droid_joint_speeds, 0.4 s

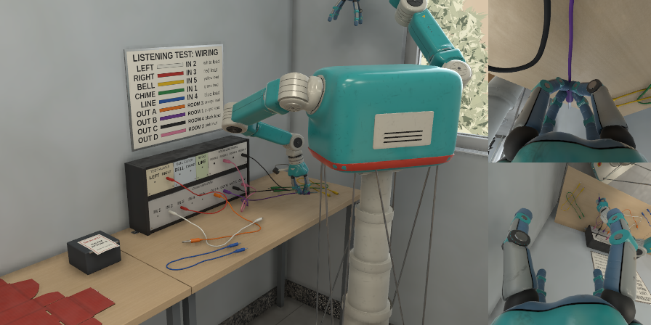R joints 136 27 -87 29 124 -114 -62, 480 -90 1487, 14 10 -98, -17 98 7, 126, tips 0 -73 123, 72 0 123, 0 72 123, -72 0 123. L joints 59 38 -89 98 70 -57 -77, 370 116 820, -5 -19 -98, 88 46 -13, 7, tips 0 6 120, 7 0 121, 0 -14 123, -14 0 123. Torso joints 550. Base. Camera -1316 776 1485, 93 -23 -29, -24 -97 -1

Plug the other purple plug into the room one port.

[0.00, -0.01, 0.00, -0.01, 0.00, -0.01, 0.00, 0.00, 0.000, 0.000, 0.000, 0.000, 0.000, 0.000, 0.000, 0.000, 0.000, 0.000, 0.000, 0.000, -0.13, 0.28, -0.01, 0.39, -0.35, 0.01, 0.83, 1.00, 0.000, 0.000, 0.000, 0.000, 0.000, 0.000, 0.000, 0.000, 0.000, 0.000, 0.000, 0.000, -0.002, 0.000, 0.000, 0.000]
